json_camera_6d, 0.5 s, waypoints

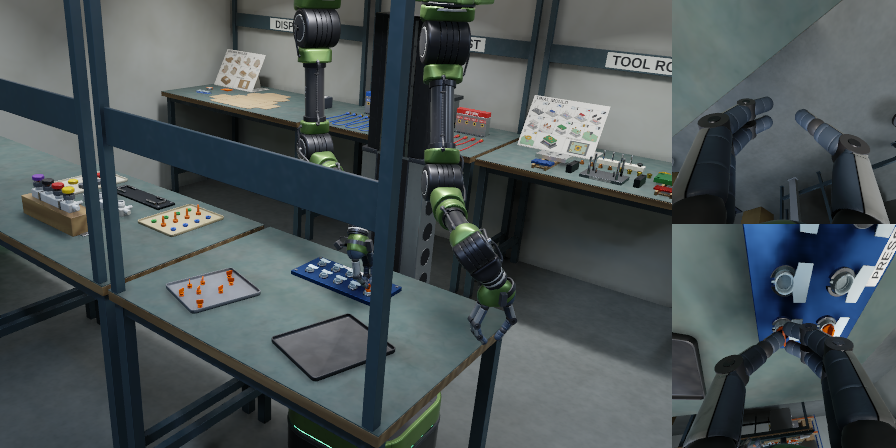R 88 168 1891, 21 92 32, 51 -39 77, 0, tips 0 -8 146, 12 8 147, -12 7 147. L 372 269 1571, -4 93 37, 98 -3 20, 24, tips 0 21 145, 12 -20 147, -12 -20 146. Base. Camera 1727, 4 -93 -37
{"right": {"position": [0.088, 0.168, 1.891], "rotation": [-0.836, 0.000, 0.549, 0.506, -0.386, 0.771], "gripper": 0.000, "thumb": [0.000, -0.008, 0.146], "index": [0.012, 0.008, 0.147], "middle": [-0.012, 0.007, 0.147]}, "left": {"position": [0.372, 0.269, 1.571], "rotation": [-0.197, -0.369, 0.908, 0.979, -0.034, 0.199], "gripper": 0.024, "thumb": [0.000, 0.021, 0.145], "index": [0.012, -0.020, 0.147], "middle": [-0.012, -0.020, 0.146]}, "base": [0.000, 0.000, 0.000]}

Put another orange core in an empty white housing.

{"right": {"position": [0.094, 0.174, 1.889], "rotation": [-0.850, -0.222, 0.477, 0.526, -0.391, 0.755], "gripper": 0.000, "thumb": [0.000, -0.002, 0.144], "index": [0.012, 0.002, 0.145], "middle": [-0.012, 0.002, 0.145]}, "left": {"position": [0.372, 0.269, 1.570], "rotation": [-0.197, -0.369, 0.908, 0.979, -0.034, 0.199], "gripper": 0.024, "thumb": [0.000, 0.020, 0.145], "index": [0.012, -0.021, 0.147], "middle": [-0.012, -0.019, 0.146]}, "base": [0.000, 0.000, 0.000]}
